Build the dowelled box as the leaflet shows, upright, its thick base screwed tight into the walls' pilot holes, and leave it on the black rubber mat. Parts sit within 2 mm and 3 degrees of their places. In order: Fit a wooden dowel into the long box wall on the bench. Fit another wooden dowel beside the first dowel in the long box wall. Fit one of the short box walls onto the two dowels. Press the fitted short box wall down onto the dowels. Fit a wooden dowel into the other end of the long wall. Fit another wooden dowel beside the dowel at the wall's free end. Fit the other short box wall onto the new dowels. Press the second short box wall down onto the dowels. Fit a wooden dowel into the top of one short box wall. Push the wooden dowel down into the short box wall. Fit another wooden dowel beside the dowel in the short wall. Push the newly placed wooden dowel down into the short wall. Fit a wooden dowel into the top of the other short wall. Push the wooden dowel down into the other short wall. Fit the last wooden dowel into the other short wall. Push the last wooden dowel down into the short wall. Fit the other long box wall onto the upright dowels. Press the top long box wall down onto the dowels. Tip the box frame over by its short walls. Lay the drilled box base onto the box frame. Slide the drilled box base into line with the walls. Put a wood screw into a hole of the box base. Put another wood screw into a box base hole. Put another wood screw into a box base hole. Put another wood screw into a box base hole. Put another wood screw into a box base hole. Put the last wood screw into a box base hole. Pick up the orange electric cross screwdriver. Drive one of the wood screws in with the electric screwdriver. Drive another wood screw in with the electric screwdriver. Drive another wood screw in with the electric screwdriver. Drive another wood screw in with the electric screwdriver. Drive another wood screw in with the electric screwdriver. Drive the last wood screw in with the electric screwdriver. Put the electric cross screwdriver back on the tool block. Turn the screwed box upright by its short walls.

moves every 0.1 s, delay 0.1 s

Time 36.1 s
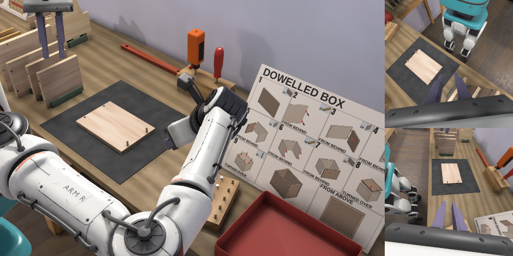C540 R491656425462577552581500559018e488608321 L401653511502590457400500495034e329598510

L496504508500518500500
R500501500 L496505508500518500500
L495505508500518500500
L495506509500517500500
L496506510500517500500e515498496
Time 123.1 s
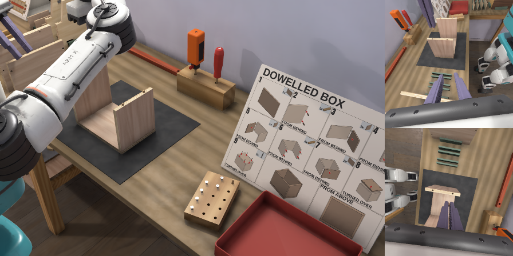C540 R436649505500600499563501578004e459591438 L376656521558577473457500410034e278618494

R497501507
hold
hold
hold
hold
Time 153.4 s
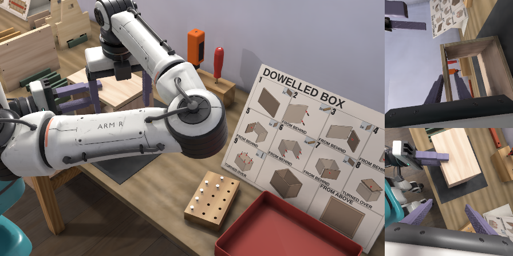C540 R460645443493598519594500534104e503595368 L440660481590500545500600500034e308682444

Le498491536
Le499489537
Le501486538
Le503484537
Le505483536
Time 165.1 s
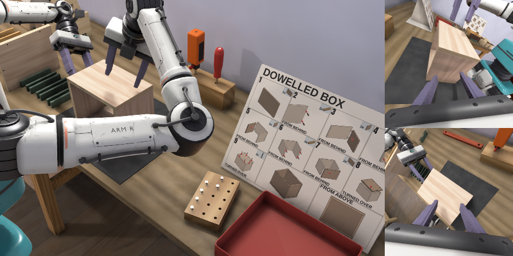C540 R456648478470590531592536483070e499620394 L421677512537554424444448435070e352618505

R522504483511487507500e504517462
R523508484511487507500
R522512486511487507500
R520518488511487507500
R517523490512487507500
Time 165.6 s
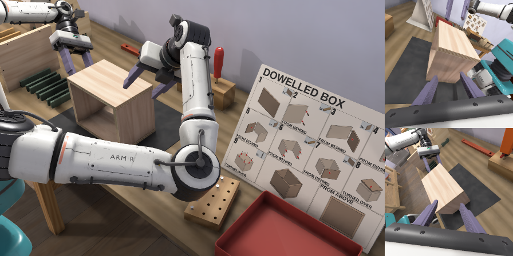C540 R469652468448576539585550517070e501628374 L421677512537554424444448435070e352618505

R514528493512487507500
R511531495511488507500
R506533497511488508500
R503533499512487508500
R499532502512487507500
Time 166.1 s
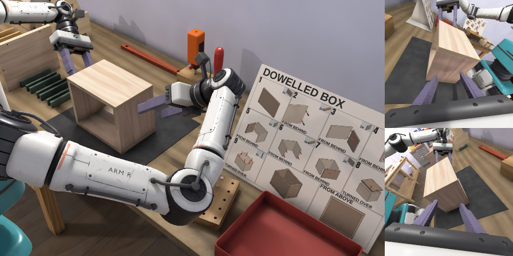C540 R475668465428557539569554547070e498638368 L421677512537554425444448435070e352617505

R494529504511489507500
R489518509507493505500
R486507512503496502500
R490502508
R497501503
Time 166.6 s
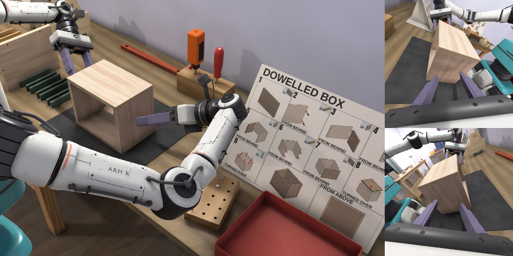C540 R470678469417545534555553565070e493647378 L421677512537554424444448435070e352617505

hold
hold
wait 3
R495498504501500500500 L505500496
R491496507 L509500493
R490497508 L510499492
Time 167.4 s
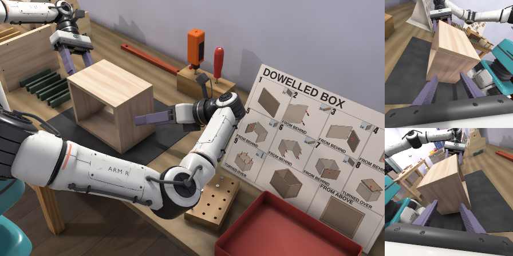C540 R469678470418545535556552565070e493647379 L421677511537554424444448435070e353617505

R492499507 L508500493
R494500506 L506500495
R494500506 L506500495
R493500506 L507500494
R492499507501501501500
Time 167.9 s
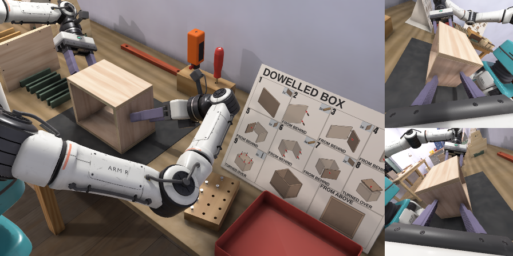C540 R466677472418545534556552565070e492647380 L424677509537555425445448435069e353616505

R492496507 L507497494
R492492507 L507493494
R493487506503501499500e503496497 L508488493501499497500
R494484504507501496500e504495491 L509484491504499493500
R494485502511501493500e504497485 L509484490508500490500
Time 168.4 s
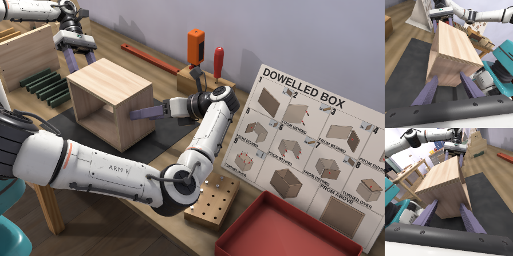C540 R466675473418546535556551565070e493646380 L424675509537556426444449434069e351613506

R494486502514500490500 L510485489511500488500
R494487502515500489500 L510486489512500486500
R494488501516500489500 L509486488512500486500
R494489501516500489500 L509488487513500486500
R494490501516500489500 L509489487513500486500
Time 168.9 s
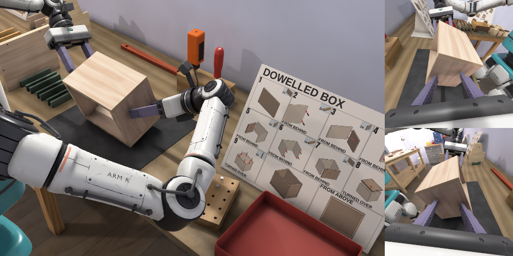C540 R467669471428552546564523574070e495644369 L426669507548563439437477426069e333600510

R494492501516500489500 L509491488512500485500
R494494501516500489500 L509492488512501485500
R493495500516500489500 L509494487512501486500
R493496500516499490500 L509496487513501486500
R493498500516499490500 L508497487513501486500
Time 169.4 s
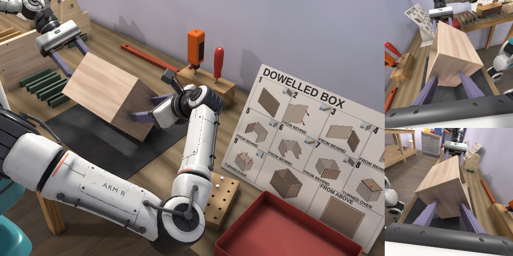C540 R469667469441554561565486575070e495643355 L427667505564564457436514425069e318597510

R493500500516499489500e494499478 L508498487513501486500
R493501500516499489500e494499479 L508501486513501486500
R493502500516499489500 L508502486512501486500
R493504500516499489500 L508504487512502486500
R493505500516498489500 L508505487513502486500
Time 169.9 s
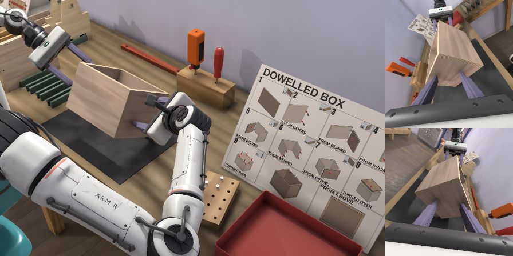C540 R470668467452548573558455568070e492641342 L428668503577558473442545432069e307600509

R493507500516498489500 L508507486513502486500
R493509499516499489500 L508508485513502486500
R493510499516499489500 L508510485513502487500
R493510500515498489500 L508510486512502487500
R493511501512498491500 L508511486510503489500
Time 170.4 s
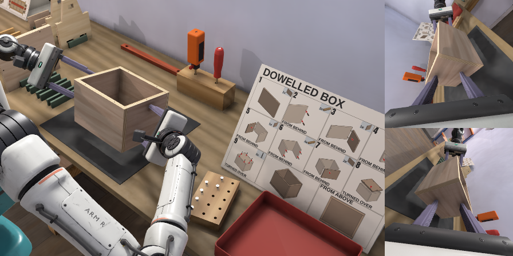C540 R471674465462535586542424550070e483647333 L429674501590542488458576450069e300615506

R492512502509499494500 L507511488506503492500
R492511503 L507510489503503496500
R492508503 L506508489
R493504502 L505503491
R495502500 L503502493
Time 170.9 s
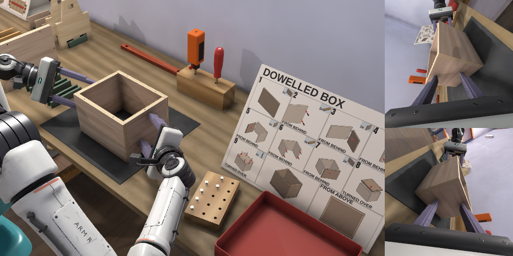C540 R472680464466528590534415539069e474656331 L430680500594534492466585461069e296631501

R498502498500498501500 L500502495
R501501495 L497502498
R507500492e500496496 L492502504
R511500490e500495495 L489500509
R508501494 L492500507
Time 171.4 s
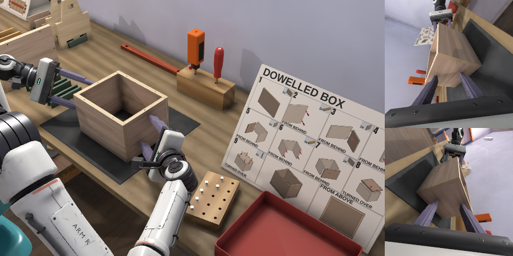C540 R473680462464527589534415540070e473656330 L428680500594533490466585460070e294634499

R503500498
hold
hold
hold
R505493495499500501500 L494493505499498500467
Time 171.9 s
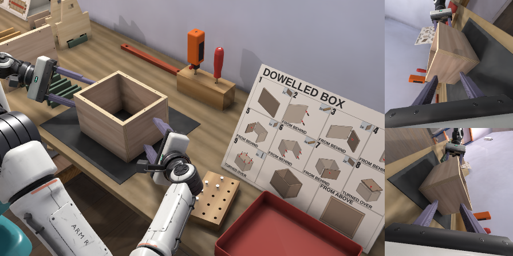C540 R475680460464527589534415540070e473656330 L426680502594533490466585460070e292634498

R510487491496501502500 L489486510497496500500
R509490493491501505500 L489486511494491499500
R507495498487501508500 L492490509490487499500
R508496503485502509500 L493491509489486500500
R510493505485502509500e529469514 L492491509489485500500
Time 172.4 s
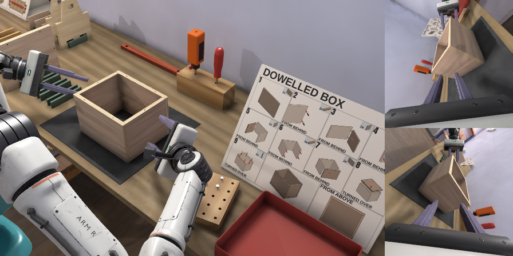C540 R479676458463537585542425551070e480647328 L421675506595532501473580446037e287629498

R512488505485501509500 L491490509489485499500
R512484504484501510500 L489490511489485499500
R508482501484502509500 L487489512488485500500
R504481497484503508500 L485488513488485500500
R502483493483504507500 L483486513489485500500
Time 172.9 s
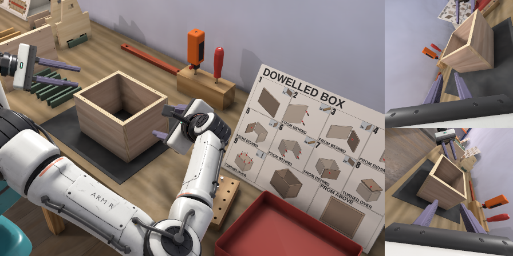C540 R484669459457554573555451568070e492634337 L415669512592533521493566425037e284619498

R500485491483504506500 L480484516489485499500
R500487491484504506500 L477481519489486499500
R500488491484504506500 L473480522489486500500
R500488491483504506500 L469477526489485500500
R500488491483504505500 L466476529489485500500
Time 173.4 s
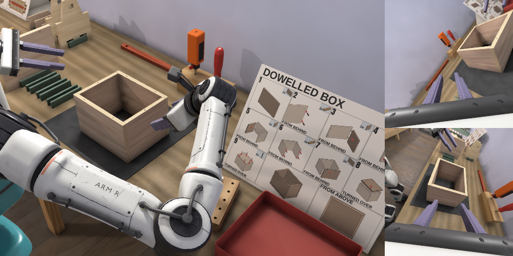C540 R484661455455569557564481574070e497629344 L402659522584539538516549414037e275611493

R500488493486504505500 L465478530489485500500
R501490494490503504500 L465481531488485500500
R501495497494501502500 L467485529488486500500
L470490527488486500500
L473495525488486500500
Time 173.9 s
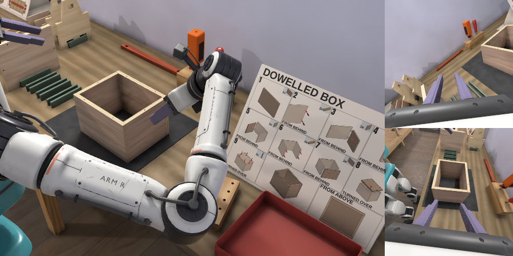C540 R485656452453576544569500572070e500628352 L383649538572548550540530413037e265607482

L476498523488485501500
L478500521488485501500
L479503519488486500500
L480505519488485500500
L481506518488485501500
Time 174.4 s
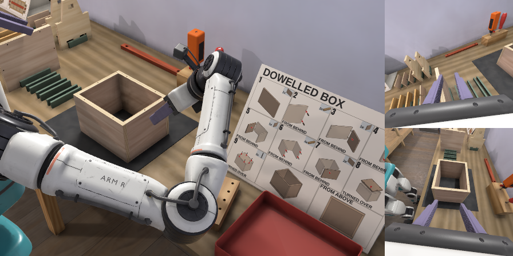C540 R485656452453576544569500573070e500629352 L370649550557561555563511423037e264607481

L484505516489487501500
L486505512491489500500
L492503507495494500500
hold
hold
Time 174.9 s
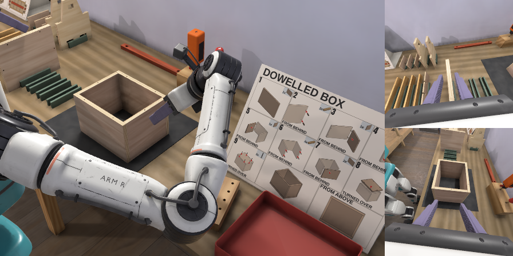C540 R485656452453576544569500573070e500629352 L364651556547570554576500435037e266606484

L500500500
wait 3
R500500500500500500534 L499512500
L499523499
L499525499500499500500
L500520500
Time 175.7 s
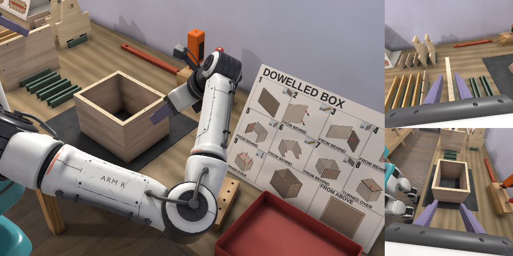C540 R485656452453576544569500573070e500629352 L364656556547570554576500435037e266606484

L501511500
L500504500
hold
hold
L500500500500500500463
hold
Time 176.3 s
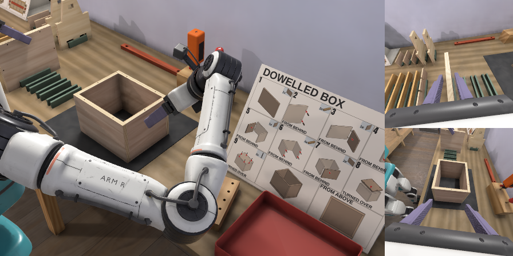C540 R485656452453576544569500573104e500629352 L364661556546570555576500435037e266607484

hold
hold
hold
hold
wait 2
L500488500
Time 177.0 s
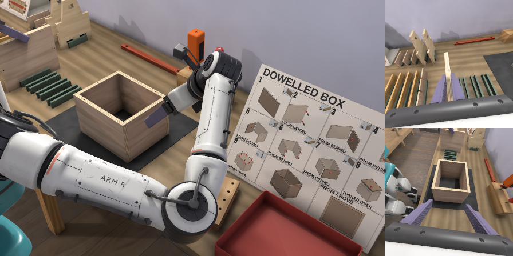C540 R485656452453576544569500573104e500629352 L364661556546570555576500435015e266607484

L500476500501500500500
L502470500506503500500
R500499499 L503474499510506500500
L506479498513508500500
L509485495515510500500
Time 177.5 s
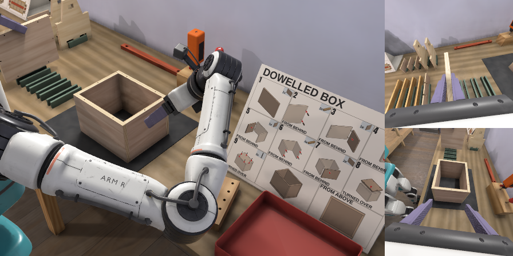C540 R485656452453576544569500573104e500629352 L364651556548566557573505432015e265606482

L514489491516510501500
L519491487516510501500
L524493483515509500500
L528496479515509500500
L533499475516510501500
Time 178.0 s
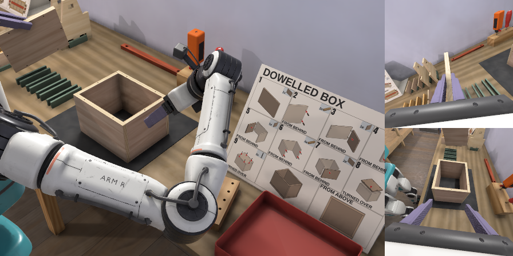C540 R485656452453576544569500573104e500628352 L373646551559548565561527425015e263607480

L535501472516510501500
L535503470516510500500
L534505470516510500500
L533506470516511501500e522507520
L531505469516511502500e523507519
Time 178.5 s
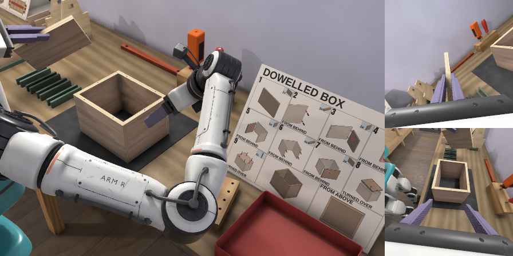C540 R485656452453576544569500573104e500628352 L391647536570529565547550427015e271610489

L528504469516510501500e522510517
L526505469515510501500e522512515
L525504469515511501500
L523503468516511502500
L522503467516511502500
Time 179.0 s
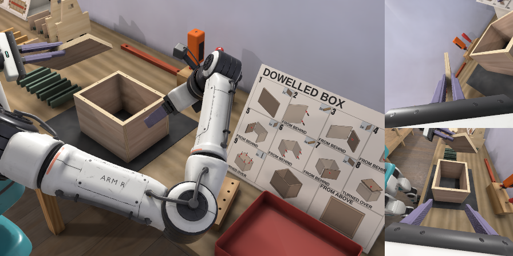C540 R485656452453576544569500573104e500628352 L406650521581515557534569436015e283616498

L522502466516511502500
L521502465516511502500e522510509
L520501464515510502500e523508509
L520499463515511502500e523508507
L520500461516511502500e524508507
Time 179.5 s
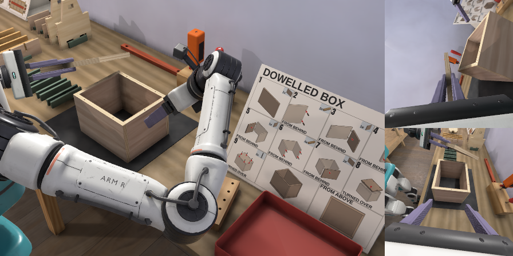C540 R485656452453576544569500573104e500629352 L419652500591503541518588455015e294622503

L521501459516511502500e528509507
L522500457515511502500e530508507
L521500456515511502500e532506506
L521501457515511502500
L519504460515511503500
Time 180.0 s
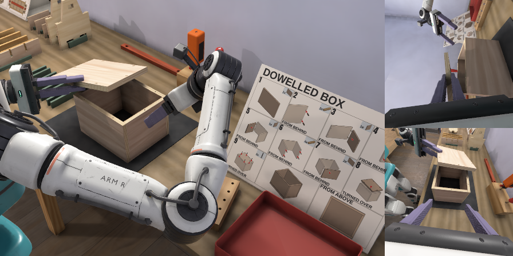C540 R485656452453576544569500573104e500628352 L430653478598498521506598479015e310626507

L516509465514510503500
L510515478510507501500e519506500
L504518491506503500500e510507498
L500512499
hold
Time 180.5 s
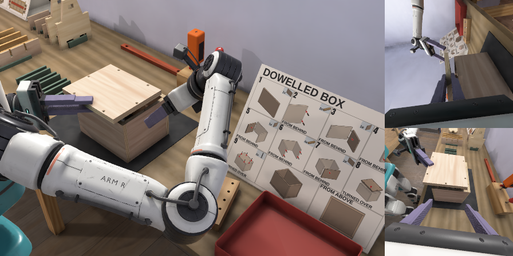C540 R485656452453576544569500573104e500629352 L438659463600500506500600499015e322629508

hold
hold
hold
hold
hold
L500499500501500499500
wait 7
L500503499501501498500
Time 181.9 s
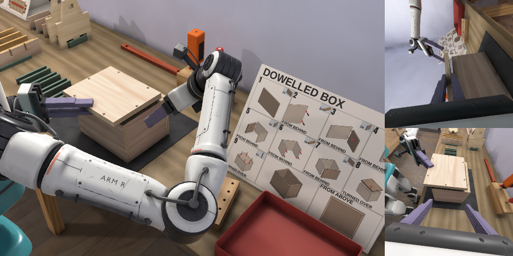C540 R485656452453576544569500573104e500628352 L437660463600500507500600500015e322630508

L499507498
L499508499
L500506499501500500500
hold
hold
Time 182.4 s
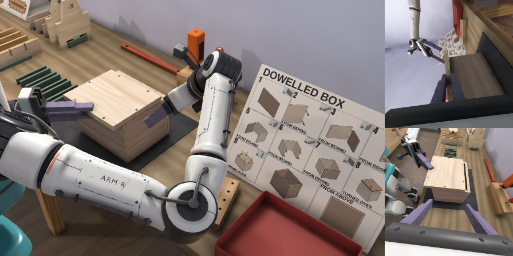C540 R485656452453576544569500573104e500628352 L437663463600499506501600500015e322632507

hold
L500501500500500500522
hold
hold
hold
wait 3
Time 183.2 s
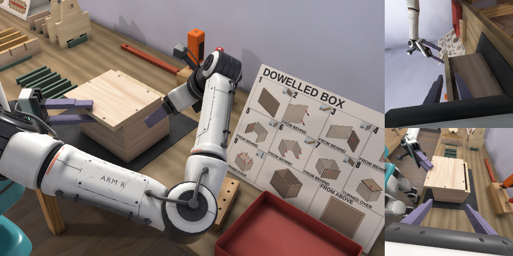C540 R485656452453576544569500573104e500628352 L437664463600499506500600501037e322632507

hold
R500500500500500500496 L491499490
L484497480499501500500e497505498
L488494476495502502500
R500500500500500500506 L498490478490504505500
L508486483487503508500
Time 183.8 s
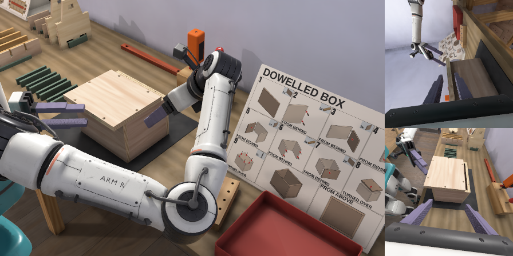C540 R485656452453576544569500573101e500629352 L433662456600501504499600498037e321633506

L514483488485502510500
L516483492485501511500e523473506
L516483495485500511500e524467506
L515483497486500512500
L513484498486499512500
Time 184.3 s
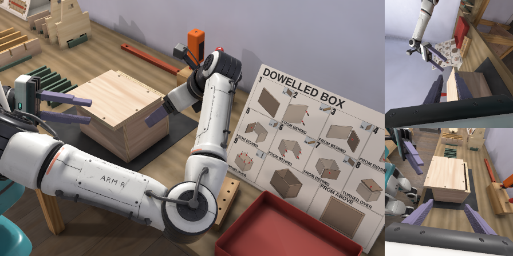C540 R485656452453576544569500573100e500628352 L440654450598519499482594471037e330622509

L511484500486499512500
R498500500500501500500 L510485502486499512500
R490499502498505500500 L508485504486498513500
R481498503496510500500 L505485506486498513500
R475497503494514500500 L502485508486498513500
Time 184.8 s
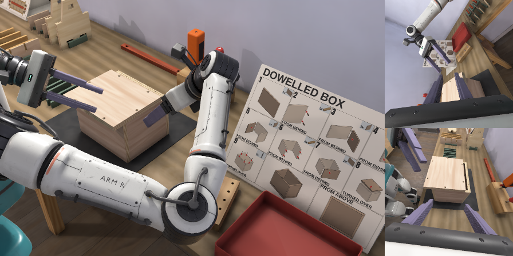C540 R483656452455577545571501570100e500628352 L446645450592540493463577448037e336601510

R474497503493516500500 L499486511487497513500
R475497503492516500500 L496486514487497513500e486448485
R476498502492515501500 L493488515487497513500e484444480
R481498502494513501500 L490490515490497511500e486446475
R486498501496510500500 L489493515493498509500e488456476
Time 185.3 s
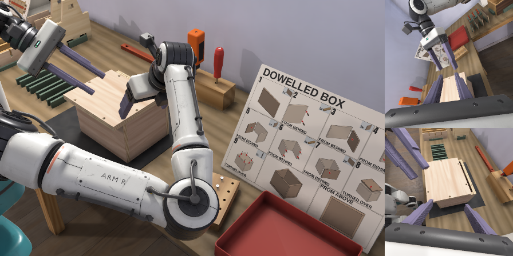C540 R471655453467583545587508549100e500627354 L445638456582556486451553431037e329574503

R488499501496509500500 L490494517494497508500e488476485
R487499501495510500500 L487494520493496508500e481504502
R482498502494513500500 L476496528492496511500
R479498502493515500500 L466498535492496514500
R478498502492516500500 L461501538493496513500
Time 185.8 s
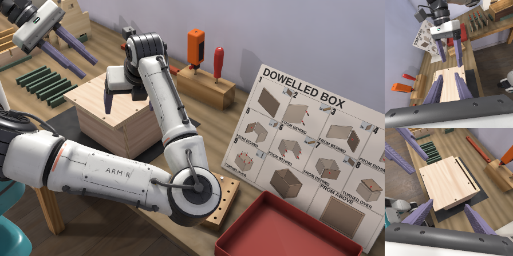C540 R461654454478587543596512526100e501628362 L437634468571568481449532420037e319568500

R479499501492516501500 L460505538495495512500e468516502
R479499501493517500500 L460508538497495512500e472510498
R478499501492517500500 L460510538499495511500e475508496
R478500502492516500500e495488540 L459512539499495511500e477509496
R478501502492516500500e495481536 L459513539499495511500e480508496
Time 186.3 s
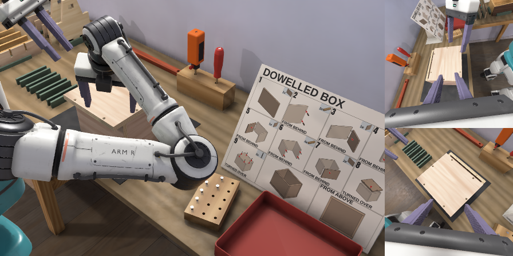C540 R449653454490593535599513493100e500628383 L415636488557580480451514414037e302578501

R478501501493516500500e493480536 L460516538499495511500e484508497
R478501501493516500500e491480535 L462516536499496511500e488507498
R478502501492517500500e489479534 L465515531499496510500e491506498
R478504501492517500500e487479532 L474512524499497508500e494503499
R479505501493516500500e487480528 L487507513
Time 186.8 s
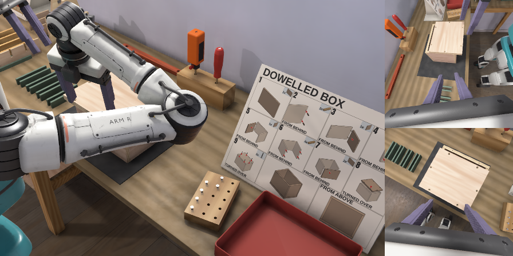C540 R437654455501597523592508462100e496617403 L394643507543588482457502410037e293582500

R481506501493516500500e486481525 L497502503501499502500
R485509500493516500500e487483520
R489514500494513500500e491487513
R494521500497507500500e497493505
R499521500e500497499
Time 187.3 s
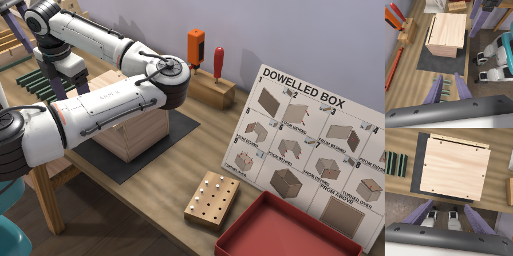C540 R429658456507599510578501438100e489608416 L391644511540590483459501409037e292582499

R501512500e502499497 L500500500
hold
hold
hold
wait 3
R505500506
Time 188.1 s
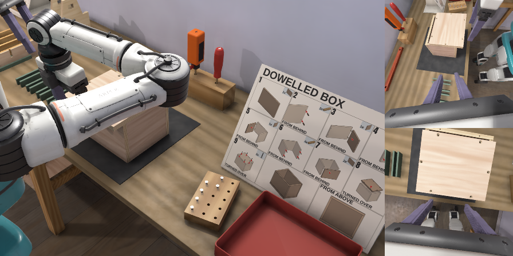C540 R428664456507599508576500435100e489607415 L391645511540590483459501409037e292582499

R511500511499500501500
R512500512
R511500512
R510500512
R510500511
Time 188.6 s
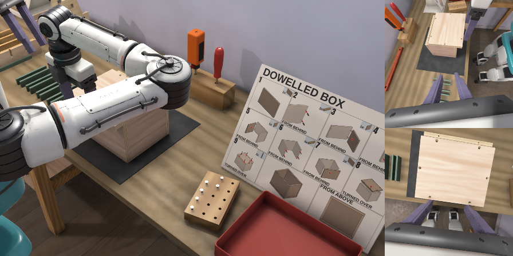C540 R432664460506600507576500435100e490607414 L391645511540590483459501409037e292582499

R508500508
R505500506
hold
hold
hold
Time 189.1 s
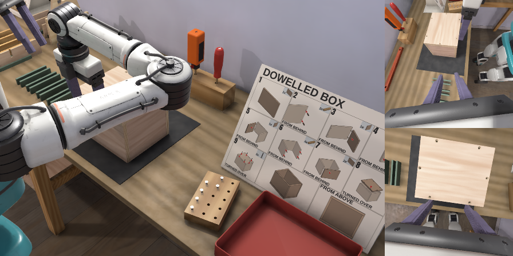C540 R436664464506600507576500435100e490607413 L391645511540590483459501409037e292582499

hold
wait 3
R498489497501500499460
R497478493501499499460
R507475487500499500460
R522477483e515481475
